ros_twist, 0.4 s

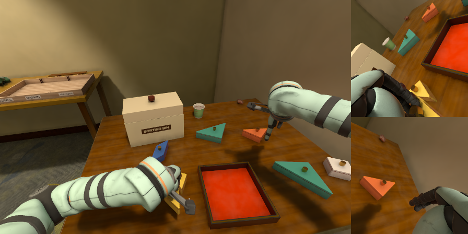R 686 -237 180, 0 0 -100, 83 -56 0, 81, tips 13 -10 103, 18 89 104, 3 90 105. L 443 81 125, 0 0 -100, -100 8 0, 9, tips 13 -25 105, 18 -47 106, 3 -46 105. Base. Head 10 23. Camera 196 16 558, 81 17 -57, 18 -98 -4

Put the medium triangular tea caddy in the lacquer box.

right_twist: {linear: {x: -0.004, y: 0.005, z: 0.004}, angular: {x: -0.01, y: 0.00, z: 0.00}}
right_gripper: {position: 0.081}
right_thumb: {thumb_x: 0.000, thumb_y: 0.000, thumb_z: 0.000}
right_index: {index_x: 0.000, index_y: 0.000, index_z: 0.000}
right_middle: {middle_x: 0.000, middle_y: 0.000, middle_z: 0.000}
left_twist: {linear: {x: -0.004, y: 0.005, z: 0.002}, angular: {x: -0.01, y: -0.01, z: 0.00}}
left_gripper: {position: 0.000}
left_thumb: {thumb_x: 0.000, thumb_y: 0.000, thumb_z: 0.000}
left_index: {index_x: 0.000, index_y: 0.000, index_z: 0.000}
left_middle: {middle_x: 0.000, middle_y: 0.000, middle_z: 0.000}
cmd_vel: {linear: {x: 0.014, y: -0.017}, angular: {z: 0.022}}
head: {pan: 0.00, tilt: 0.00}
